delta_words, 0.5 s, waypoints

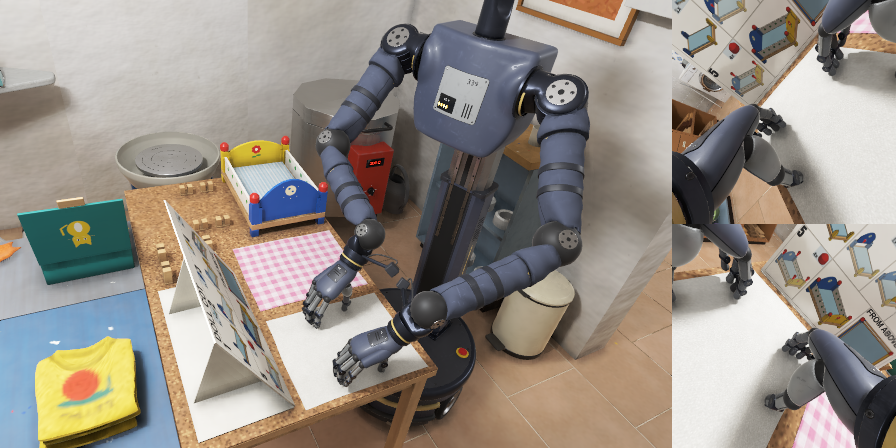R 79 845 795, -1 100 -1, -76 -2 -64, 77, tips 15 0 124, 21 91 125, 4 93 125, -13 93 122, -27 94 108. L 147 845 643, -2 100 0, 99 2 16, 77, tips 15 0 124, 21 -91 125, 4 -93 125, -13 -92 122, -28 -88 109. Base. Camera 859, 6 58 81, 99 -11 0

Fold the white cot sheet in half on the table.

R down 3 ccw 1 close 24t500509500i500489500m500494500r500491500l500493502 L down 2 ccw 1 close 24t500491500i500511500m500507500r500510500l500510501 B500500500
